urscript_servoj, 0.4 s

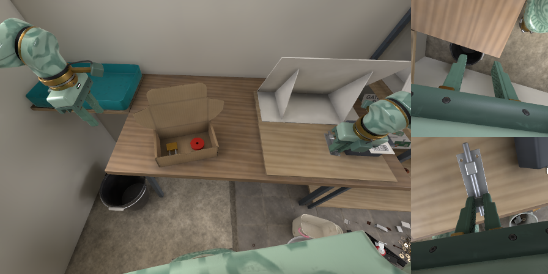R joints 104 88 -123 110 -126 67 -153, 385 -486 89, 15 -6 -99, -30 -95 1, 13. L joints 114 42 -120 88 -95 80 -80, 542 255 200, 1 -10 -100, -99 11 -2, 40. Torso joints 319. Base. Head -9 54. Camera 145 -11 585, 57 -9 -81, -15 -99 0
servoj([1.8076, 1.5318, -2.1554, 1.9128, -2.1993, 1.1759, -2.6748]) # right
rq_move(224) # right
servoj([1.9848, 0.7341, -2.1016, 1.5302, -1.6593, 1.3905, -1.3999]) # left
rq_move(162) # left
set_torso([0.319])
set_base([0.000, 0.000, 0.0000])
set_head([-0.1512, 0.9501])

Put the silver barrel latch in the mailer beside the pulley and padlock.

servoj([1.8005, 1.3763, -2.0846, 2.0789, -2.2891, 1.3017, -2.4878]) # right
rq_move(255) # right
servoj([1.9853, 0.7341, -2.1016, 1.5311, -1.6597, 1.3904, -1.3988]) # left
set_base([0.000, 0.000, -0.0003])
